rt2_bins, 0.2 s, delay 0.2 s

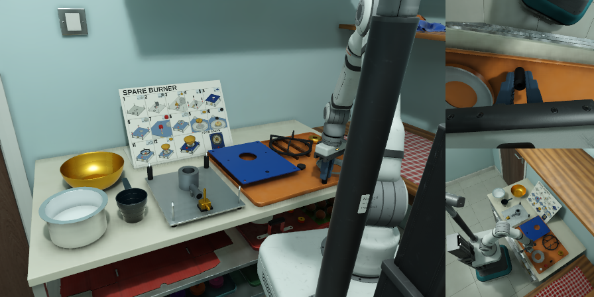R 441 -116 37, -1 0 -100, -47 88 1, 16. Base. Camera -451 436 585, 89 -18 -42, -19 -98 3

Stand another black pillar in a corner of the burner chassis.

0 128 128 150 128 128 128 229 128 128 128
